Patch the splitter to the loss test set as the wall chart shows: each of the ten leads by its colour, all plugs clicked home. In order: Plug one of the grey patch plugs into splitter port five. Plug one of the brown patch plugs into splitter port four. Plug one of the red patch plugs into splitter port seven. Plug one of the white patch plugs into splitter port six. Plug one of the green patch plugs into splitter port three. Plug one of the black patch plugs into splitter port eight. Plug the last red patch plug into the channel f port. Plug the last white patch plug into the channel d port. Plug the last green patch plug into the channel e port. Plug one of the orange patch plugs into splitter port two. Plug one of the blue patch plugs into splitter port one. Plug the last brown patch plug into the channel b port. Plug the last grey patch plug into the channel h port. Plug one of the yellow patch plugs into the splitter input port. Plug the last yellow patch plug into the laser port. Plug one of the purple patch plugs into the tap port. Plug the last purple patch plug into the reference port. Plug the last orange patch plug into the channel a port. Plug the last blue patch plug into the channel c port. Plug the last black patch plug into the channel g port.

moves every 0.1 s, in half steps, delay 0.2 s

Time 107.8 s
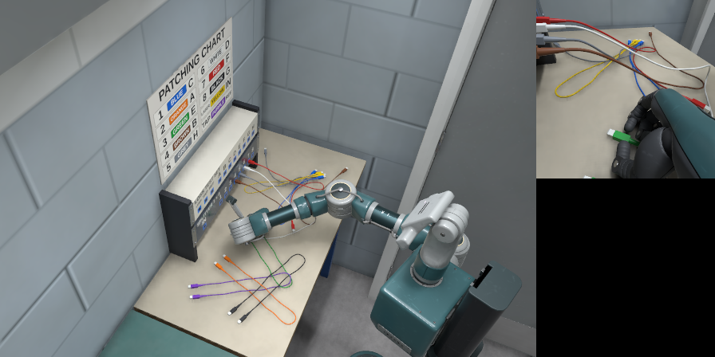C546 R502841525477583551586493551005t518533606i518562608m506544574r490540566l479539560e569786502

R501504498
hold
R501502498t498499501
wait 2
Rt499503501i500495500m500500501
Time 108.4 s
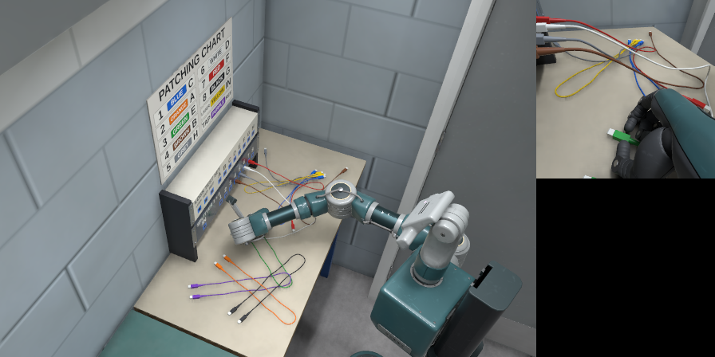C546 R502841525477583551586493551005t518533606i518562608m506544574r490540566l479539560e569786502

Rt499504500i500494499
Ri500494499
R503502499t499498500i500499499
Rt500501499i501496498m500500499r500500499l500500499
Rt500505497i501493496m500500497r500500497l500500497
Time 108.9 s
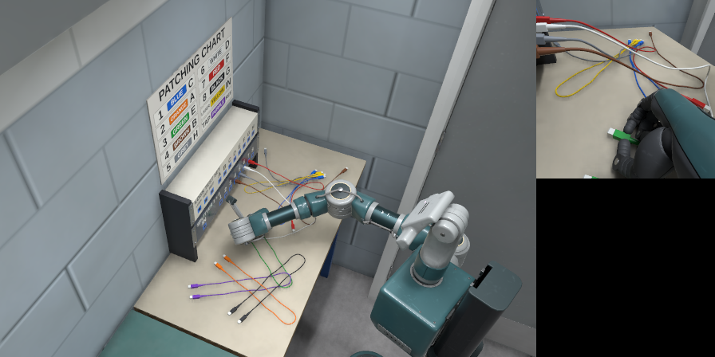C546 R502841525477583551586493551000t518535606i518558608m506543574r490540566l479539560e569786502

Rt500507497i501492496
Rt500507497m500500497r500500497l501500497
Rm500500497r500500497l501501498
Rm500500497l501501498
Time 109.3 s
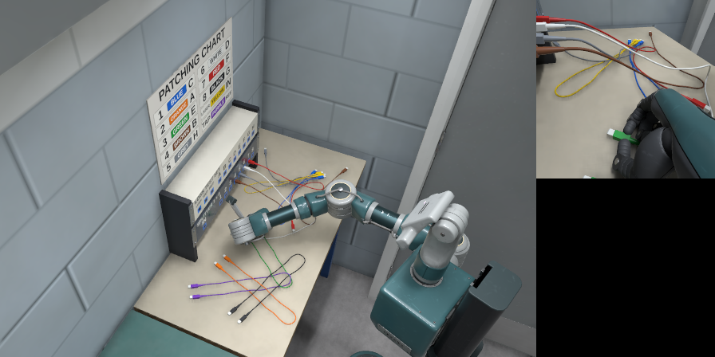C546 R502841525477583551586493551000t518535606i519556608m506543571r490540563l479539557e569786502

Rt500507497m500500497r500500497l500500498
R501498498t500510496i502490495m500500497l500500498
R501494498t501513493i503487492m500500497r500501497l500500498
R501486498m500500497l500501498
R500466496t501509495i502490494m500500497r500501498l500501498
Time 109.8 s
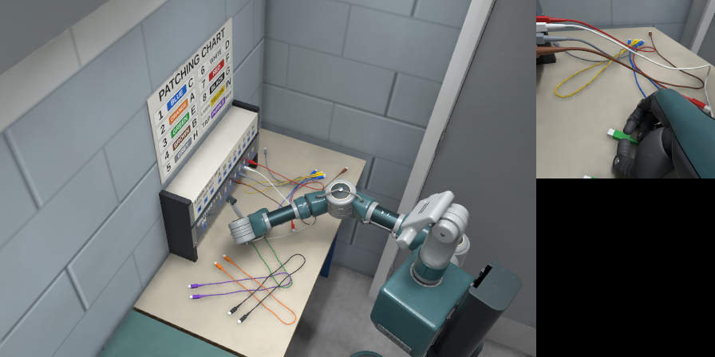C546 R502841525477583551586493551000t518535606i519556608m506544567r490540560l479540554e569786502

R498444492500496500500t500506497i501493496m500501498r500501498
R494424491500486500500m500501498l500501499
R490420497500474500500m500501499r499501499
R489430507499464497500t501506497r499502499e528434527
